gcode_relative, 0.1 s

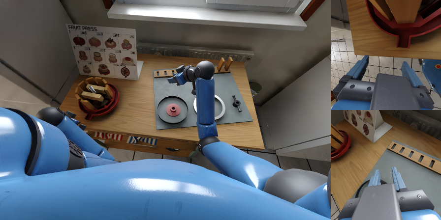R 577 26 157, 41 56 -72, 80 -59 0, 36. L 287 511 68, 23 33 -92, -21 -90 -38, 94. Base. Camera 95 8 686, 47 6 -88, 12 -99 0

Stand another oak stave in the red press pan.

T1 G91 G1 X15.4 Y-19.7 Z-0.3 A0.2 B0.0 C-3.2 S35.6
